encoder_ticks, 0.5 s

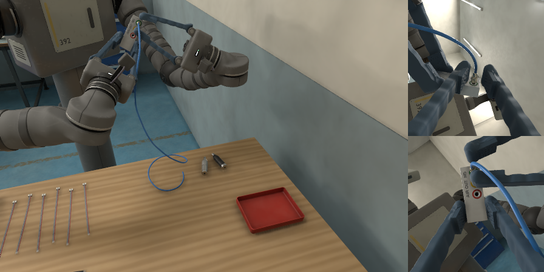R joints 63 44 -66 92 -32 93 -83, 435 -64 1187, -51 82 27, 64 57 -52, 27. L joints 48 -5 -15 69 -87 126 161, 469 -37 1232, -65 -61 46, 19 46 87, 18. Camera 989 -478 1397, -49 65 -59, 79 61 1
2764,2544,1303,3094,1687,3103,1104,27,2598,1993,1879,2831,1056,3476,3885,18

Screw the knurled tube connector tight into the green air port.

2830,2645,1258,3206,1738,2951,1390,0,2704,2085,1799,2865,967,3494,3878,18
